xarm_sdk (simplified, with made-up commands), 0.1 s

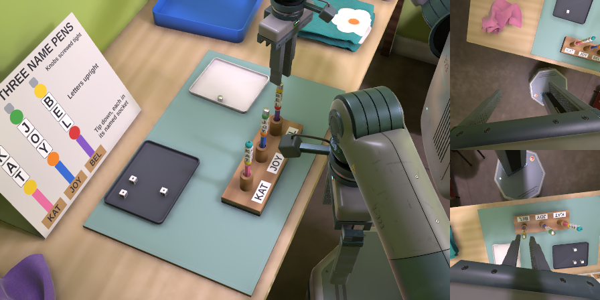R 425 -175 222, 1 1 -100, 61 79 1, 25. L 363 298 332, 0 0 -100, 0 -100 0, 128. Base. Camera 513 771 1098, 2 -64 -77, -100 -3 0
right.set_servo_cartesian([424.7, -175.2, 221.7, 179.4, 0.0, 142.6])
right.set_gripper_position(164)
left.set_servo_cartesian([363.2, 298.3, 332.4, 179.9, 0.1, 0.1])
left.set_gripper_position(850)
base.move(0.0, 0.0, 0.0)

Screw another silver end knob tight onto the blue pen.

right.set_servo_cartesian([424.0, -176.8, 219.6, 179.8, 0.2, 143.3])
left.set_servo_cartesian([363.7, 299.3, 331.9, 179.9, 0.2, 0.1])
base.move(0.0, 0.2, 0.0)
